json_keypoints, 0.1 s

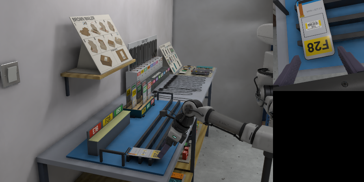R 723 87 63, 47 -17 -87, -33 -94 0, 79. Camera 894 1137 632, -6 -96 -28, -100 6 -1
{"arm": {"points": [666.3, 107.7, 166.4, 739.5, 134.1, 62.5, 706.3, 40.6, 62.8]}}

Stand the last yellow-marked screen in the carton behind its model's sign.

{"arm": {"points": [667.8, 106.3, 163.5, 740.9, 132.7, 59.5, 707.8, 39.2, 59.8]}}
